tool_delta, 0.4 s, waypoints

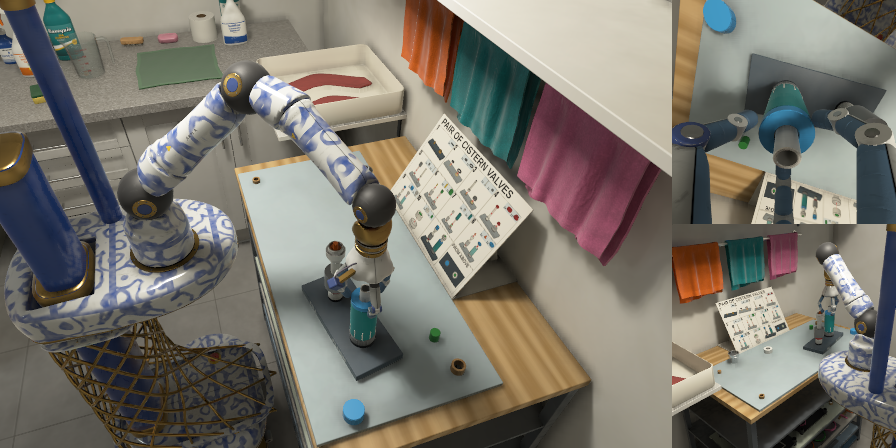R 65 794 602, 0 100 -1, -21 1 98, 61, tips 0 -38 146, 34 21 146, -33 18 146. Base. Camera 1815, 0 70 72, 100 0 0

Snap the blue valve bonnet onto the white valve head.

R501500495500500500506t500496500i503500500m496503500 B500500500
